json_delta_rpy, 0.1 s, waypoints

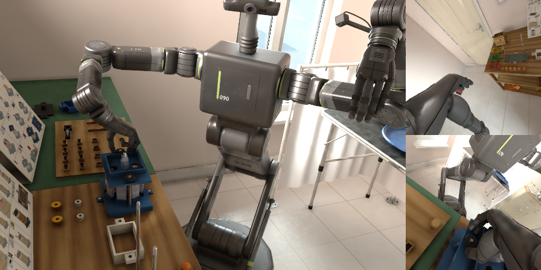R 396 -268 133, 1 0 -100, -71 71 -1, 35, tips 10 19 124, 23 69 125, 6 69 125, -10 40 66, -21 39 60. L 422 397 476, 0 0 -100, -100 0 0, 96, tips 15 12 123, 21 -106 124, 4 -106 125, -13 -107 122, -28 -104 102. Base. Camera 1345 380 816, -82 -32 -47, -40 91 8

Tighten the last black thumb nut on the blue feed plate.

{"right": {"position": {"x": 8.1, "y": -18.3, "z": 0.0}, "rotation": {"roll": 0.0, "pitch": 0.6, "yaw": -1.2}, "grip": 0.31, "thumb": {"thumb_x": 5.4, "thumb_y": 6.0, "thumb_z": 0.1}, "index": {"index_x": 0.0, "index_y": 0.4, "index_z": 0.5}, "middle": {"middle_x": -0.1, "middle_y": -0.3, "middle_z": 0.0}, "ring": {"ring_x": -0.3, "ring_y": 0.1, "ring_z": -0.8}, "little": {"little_x": 0.1, "little_y": 0.2, "little_z": -0.1}}, "left": {"position": {"x": -3.7, "y": -1.6, "z": 2.0}, "rotation": {"roll": -0.1, "pitch": -0.2, "yaw": 0.0}}, "base": {"forward": -0.2, "left": 0.0, "turn_left": 0.0}}
